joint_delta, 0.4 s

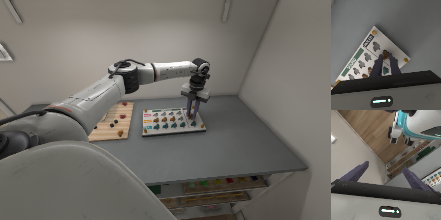R joints -8 136 52 107 -34 103 -130, 293 -231 383, 0 0 -100, 0 100 0, 128. L joints 87 35 -90 60 -91 88 33, 595 298 44, 0 0 -100, 15 -99 0, 23. Torso joints 325. Base. Head 43 39. Camera 133 58 485, 57 53 -63, 68 -73 0

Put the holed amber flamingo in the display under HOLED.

L490497498495497489498477 B500500500
